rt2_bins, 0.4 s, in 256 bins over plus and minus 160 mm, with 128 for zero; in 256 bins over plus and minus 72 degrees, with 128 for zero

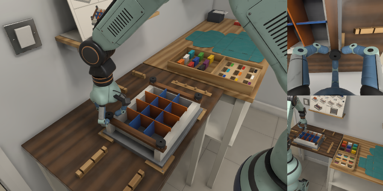R 496 103 83, 1 -1 -100, 57 82 0, 37, tips 0 -27 133, 23 13 132, -23 14 132. Base. Camera 115 436 554, 46 -65 -61, -82 -57 -2

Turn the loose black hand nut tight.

0 128 128 128 128 129 219 188 128 128 128 128 128 128 128 128 128 128 128 128
